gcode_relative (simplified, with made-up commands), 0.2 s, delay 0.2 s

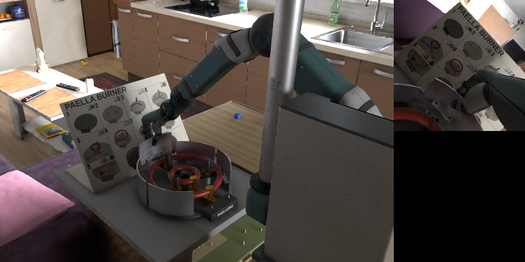R -8 681 115, 2 9 -100, -11 99 8, 0, tips 15 39 124, 21 53 125, 4 51 125. Base. Camera -693 -244 751, 61 64 -46, 72 -69 1

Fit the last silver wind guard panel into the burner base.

G91 G1 X0.2 Y-3.3 Z-5.1 A0.3 B-0.1 C0.0 S0.0
